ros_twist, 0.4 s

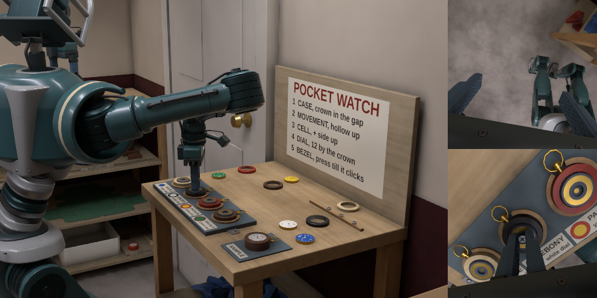R 368 -164 40, 0 0 -100, -74 -67 0, 10. L 264 322 289, 0 0 -100, 0 -100 0, 110. Base. Camera -551 -1231 564, 67 69 -29, 72 -70 -1

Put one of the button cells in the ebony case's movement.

right_twist: {linear: {x: 0.000, y: 0.000, z: 0.001}, angular: {x: 0.00, y: 0.00, z: 0.02}}
right_gripper: {position: 0.025}
left_twist: {linear: {x: 0.000, y: 0.000, z: 0.000}, angular: {x: 0.00, y: 0.00, z: 0.00}}
left_gripper: {position: 0.110}
cmd_vel: {linear: {x: 0.000, y: 0.000}, angular: {z: 0.000}}
